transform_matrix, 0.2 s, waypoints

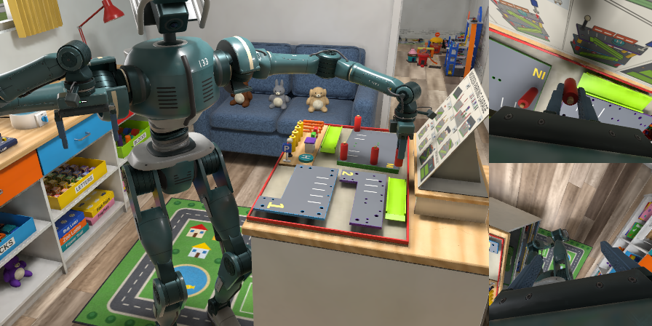R 239 -313 347, 0 -1 -100, -19 -98 1, 110. L 401 628 119, 1 0 -100, 77 -64 1, 26. Base. Camera 1330 -485 800, -78 43 -46, 50 87 -3
right matrix: 0.981 -0.194 -0.004 0.239 -0.194 -0.981 -0.006 -0.313 -0.003 0.007 -1.000 0.347; gripper: 0.110
left matrix: 0.642 0.767 0.009 0.401 0.767 -0.642 0.000 0.628 0.006 0.007 -1.000 0.119; gripper: 0.026
base: 0.000 0.000 0.000

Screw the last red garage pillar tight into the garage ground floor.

right matrix: 0.981 -0.194 -0.004 0.239 -0.194 -0.981 -0.006 -0.312 -0.003 0.007 -1.000 0.347
left matrix: 0.365 0.931 0.007 0.402 0.931 -0.365 -0.005 0.628 -0.002 0.009 -1.000 0.121; gripper: 0.019
